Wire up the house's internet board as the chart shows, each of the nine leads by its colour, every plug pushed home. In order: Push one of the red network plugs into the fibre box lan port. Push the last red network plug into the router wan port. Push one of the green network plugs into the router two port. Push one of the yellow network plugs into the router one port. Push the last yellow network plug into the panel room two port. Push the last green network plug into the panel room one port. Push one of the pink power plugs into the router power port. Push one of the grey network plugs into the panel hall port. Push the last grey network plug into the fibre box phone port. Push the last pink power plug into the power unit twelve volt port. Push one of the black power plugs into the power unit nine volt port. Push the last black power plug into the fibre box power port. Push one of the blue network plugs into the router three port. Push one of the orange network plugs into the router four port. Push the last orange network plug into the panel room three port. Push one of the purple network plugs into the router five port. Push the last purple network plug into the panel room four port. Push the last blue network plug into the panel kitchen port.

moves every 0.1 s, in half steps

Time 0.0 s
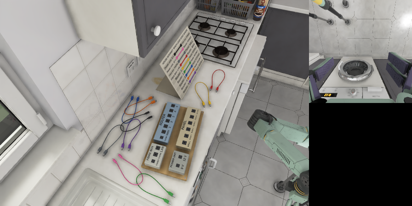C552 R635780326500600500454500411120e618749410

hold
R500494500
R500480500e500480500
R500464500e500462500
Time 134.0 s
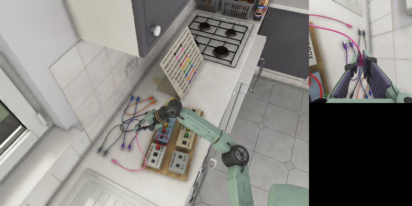C552 R468757413422563501444431546011e580755367

R591474565445562546500
R601490550445560546500
R606504526446558544500
R595522486444554541500
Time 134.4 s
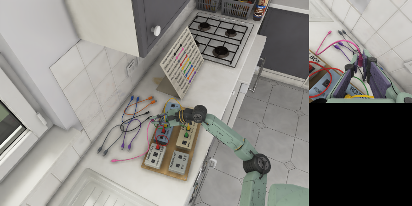C552 R489756421409538519496448585011e607769362

R573544452442548541500
R547572447442544541500
R530590460445540539500
R509580480459528532500
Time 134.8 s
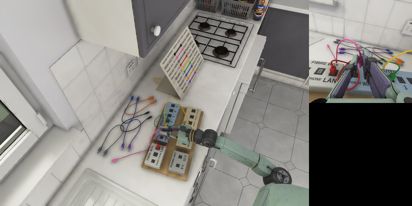C552 R499771412409522536534488593011e630778348

R500556496473518520500
R497528501
R500510500495504502500
hold
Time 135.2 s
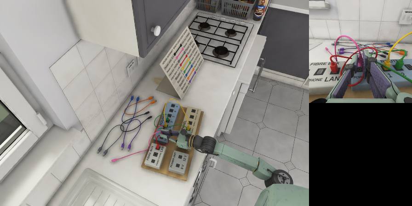C552 R498776412410519540540498592011e632782346

R498500499500500500500
hold
hold
R500502500
R500506500501500503500
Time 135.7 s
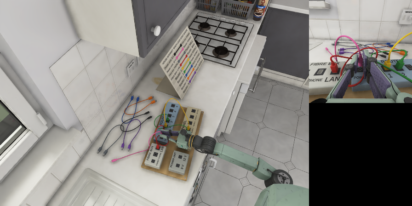C552 R498776412410519540540498592011e632782346

R500510500
R500514500500500500500
R500518500499500497500
R500520500500500496500
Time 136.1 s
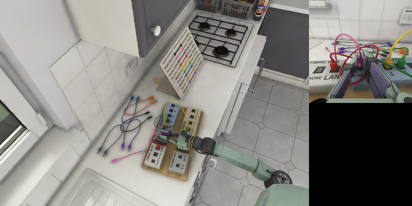C552 R498779411410518539540498592011e632784345

R499526502498500493500
R499530502495500492500
R499528502
hold
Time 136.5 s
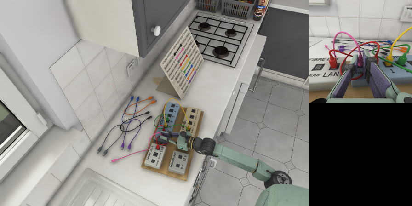C552 R498780411410519539540498592011e632784345

hold
R499512502499500497500
R500504500500500500515
R502502501
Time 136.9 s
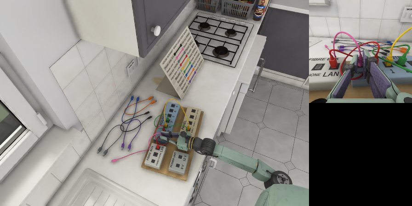C552 R498780411410518539540497592011e632785345

hold
hold
hold
R499502502
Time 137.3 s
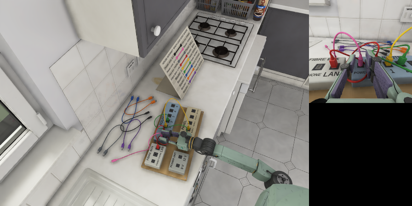C552 R498780411410519539540498592026e632784345

hold
Re494524500
Re485552499
Re482564498
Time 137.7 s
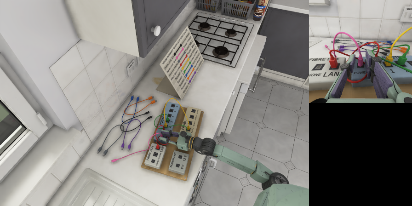C552 R498780411410519539540498592026e631789345

Re477562498
Re476562495
R514496497497502497500e490538492
R534488489493504495500e516504485
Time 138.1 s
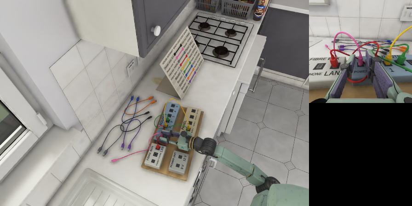C552 R500780411411521540540499592026e627801344

R542468485484510492500
R530448488471514487500
R493436485458520482500
R451432476450526479500
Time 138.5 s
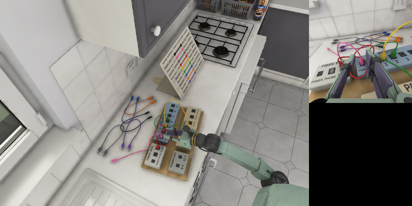C552 R503769407418539542551516584026e629786347

R417438459446530478500
R397450445446534480500
R389472438447538481500
R391496437451538482500
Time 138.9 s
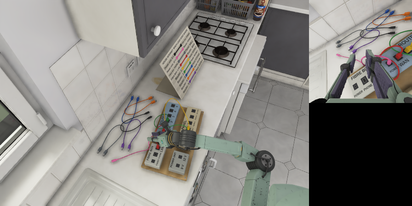C552 R481761396437567540573535558026e607756360

R407508445459534485500e370436525
R430512457468526488500
R461508477483514494500
R486504491494506498500
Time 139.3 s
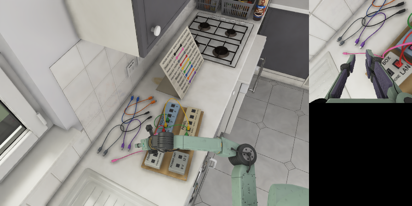C552 R468763389448578534584539538026e585746364

hold
hold
hold
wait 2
B502495500
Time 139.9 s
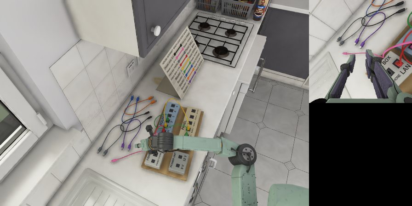C552 R469763389448578535584539538026e585746364

B505488500
B508480500
R499502504 B510473500
B513467501
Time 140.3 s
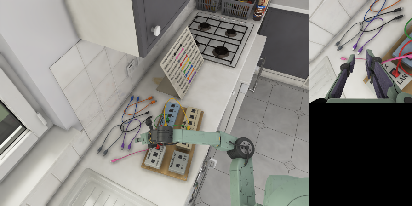C552 R468762398448578535584539538026e585746372

B515463501
B515461501
B515461500
B515462500
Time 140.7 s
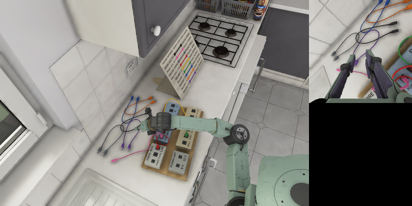C552 R467763416448578534584539538026e584746389

B513466500
B511470501
B509477501
B506485500
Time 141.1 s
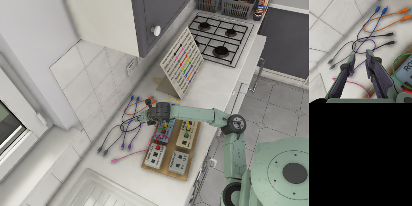C552 R466763428448578534584539538026e583746403

B503493500
hold
hold
hold
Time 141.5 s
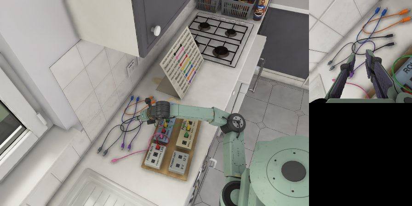C552 R466763429448578534584539539026e583746405

hold
R480506491491508497500
R457512478481516493500
R429522461467526490500
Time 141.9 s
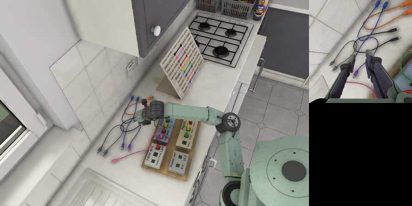C552 R460764426453583530588539528026e577744405

R413528453460534487500
R399532444454540485500
R394536440454542485500
R392538439452544487500
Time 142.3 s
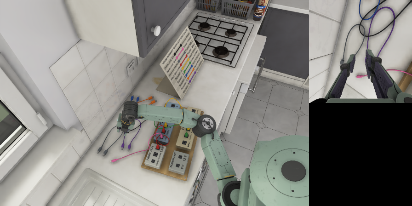C552 R439772415469594511594532488026e547742401

R399538444454542485500
R409540447456542486500
R421542454462538486500
R445536469472528490500
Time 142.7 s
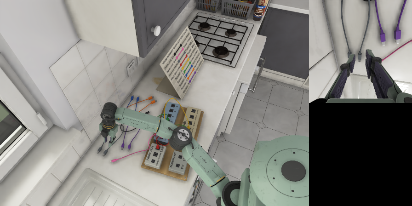C552 R420780404480597488588513454026e518746387

R471524485483516494500
R491512497492508497500
hold
hold
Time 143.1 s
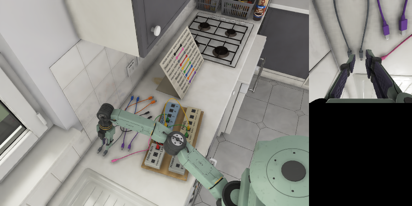C552 R418783403481597484586508449026e511748382

hold
hold
hold
R498512499500498500493
R495528496500496500500
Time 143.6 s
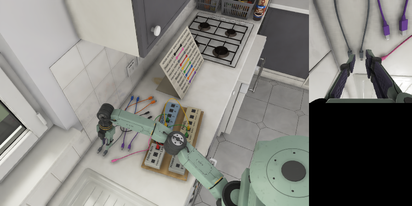C552 R418783403481597484586509450025e511748382

R495542492500496500500
R493548491500496500500
R494542493
R496530494
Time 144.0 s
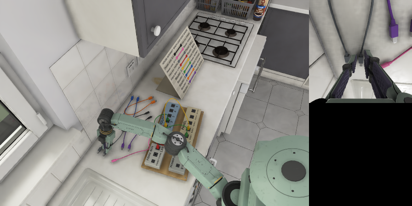C552 R417792401481597484587509452019e512753384

R497516497
hold
hold
R500500500500500500481
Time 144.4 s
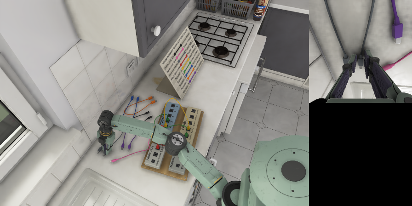C552 R416794401481597484587509452019e512754385

hold
hold
hold
hold
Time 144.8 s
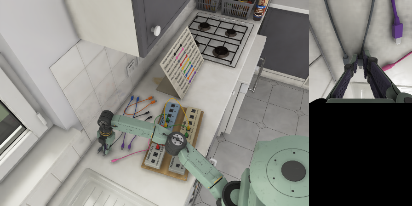C552 R416794401481597484587509452013e512754385

hold
hold
hold
R505482504506496502500
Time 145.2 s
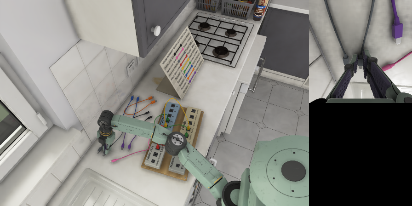C552 R416794401481597484587509452012e512754385

R511464510512490502500
R527452525516484502500
R542450541521480501500
R556446557525476501500
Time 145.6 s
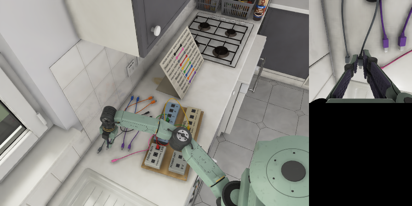C552 R423784407481598495592516466012e518748388

R564446564528474500500
R569448568528472500500
R570452570530472498500
R571454569531472497500
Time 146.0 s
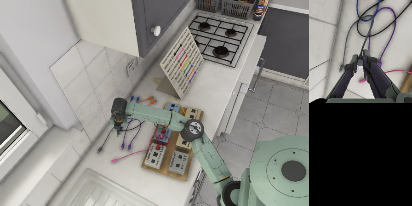C552 R438773422480597513597521489012e532741395

R574454566529470496500
R575450564529470496500e575478521
R575450562532470495500
R574444559534470495500
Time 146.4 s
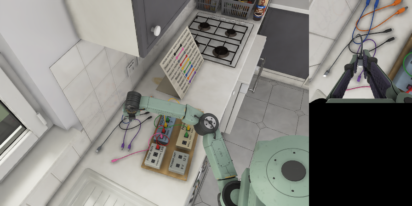C552 R454762435479593531597517516012e549735399

R572440554536468496500e580492514
R568430546537466497500e579496512
R564422541537466497500e576500509
R556412527539466497500e569498504
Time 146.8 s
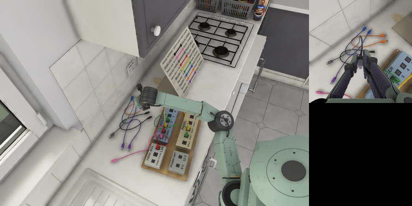C552 R468746444470582549590507543012e566734401

R549404518541466498500e564496500
R538400506541466498500e549502501
R527398495541466498500e543500499
R516398485540466500500
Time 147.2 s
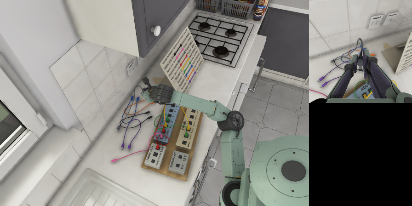C552 R476725445457565562576489564012e577733401

R505396474542466501500
R494400464542466501500e511504500
R484406456540466502500e500512504
R475410446540466502500e500502500
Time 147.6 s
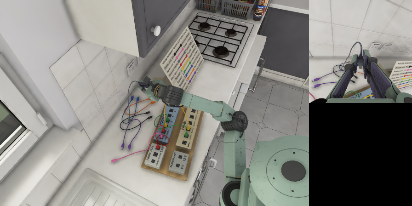C552 R474704437440546566558468575012e581733400

R470416438542468503500
R462426429539468504500
R458434429537468503500
R461444432533470502500
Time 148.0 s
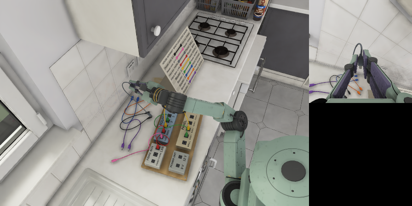C552 R466689422425527561541447574012e580730399

R468456443527476501500
R473468456521482501500
R481476470515488501500
R491488484508494503500
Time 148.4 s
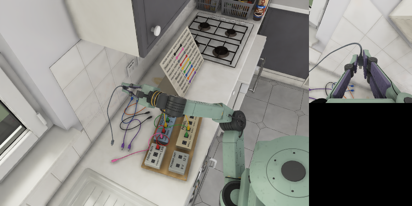C552 R461682414418518555533437570012e578729399

hold
hold
hold
hold
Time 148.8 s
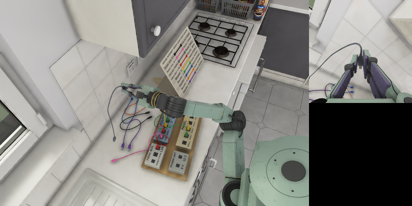C552 R461682413418517555533437570012e578729399

hold
hold
hold
hold
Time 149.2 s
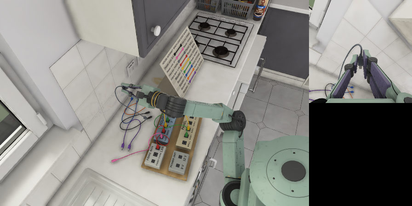C552 R461682414418517555533437570012e578729399

hold
hold
hold
hold
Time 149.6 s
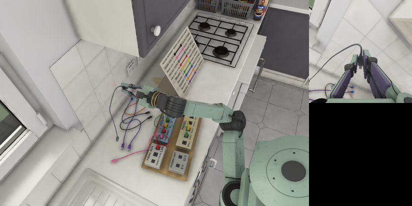C552 R461682414418517555533437570012e578729399

hold
hold
hold
hold
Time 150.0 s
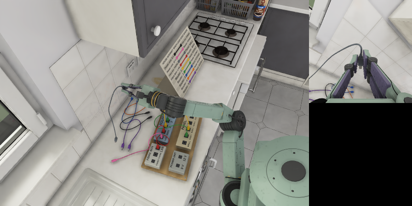C552 R461682414418517555533437570012e578729399

Re486512508
Re476522513
hold
hold
